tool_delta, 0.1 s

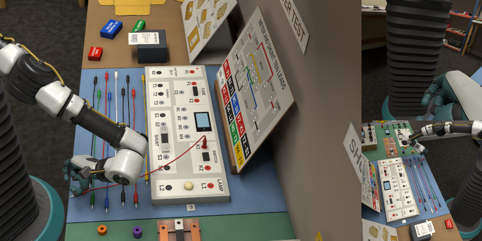R -271 1057 829, -52 84 -15, -54 -19 82, 8, tips 18 31 106, 18 64 108, 6 43 74, -10 40 66, -21 39 59. Base. Camera 1131, 2 69 72, 100 -3 0

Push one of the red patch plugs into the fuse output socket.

R496499501500499501501t500500501i500500499m500500499r500500500l500500500 B500500500
